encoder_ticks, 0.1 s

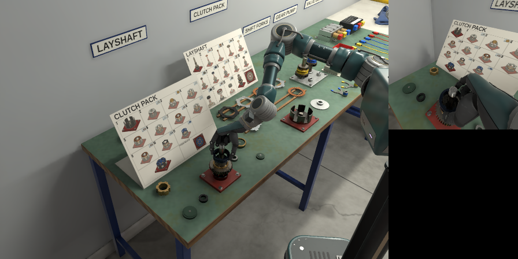R joints 100 33 -119 114 -142 57 -46, 567 3 119, 16 44 -88, 94 -35 0, 35, tips 16 12 124, 15 80 125, 6 45 63, -10 43 56, -22 42 51. Torso joints 734. Base. Camera 574 883 930, 8 -78 -62, -100 -10 -1
3190,2428,697,3340,427,2693,1528,35,16,12,124,15,80,125,6,45,63,-10,43,56,-22,42,51,734,0,0,2048

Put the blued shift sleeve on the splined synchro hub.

3171,2423,685,3331,399,2687,1546,20,17,33,121,17,60,122,6,45,63,-10,43,56,-22,42,51,735,0,0,2048
